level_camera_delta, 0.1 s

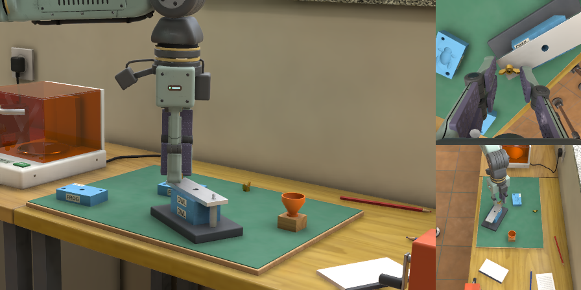R -54 263 1008, 0 100 1, -1 1 -100, 30. Camera 346, 1 22 97, 100 -3 0

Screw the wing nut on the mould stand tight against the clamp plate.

R501500499500469500500
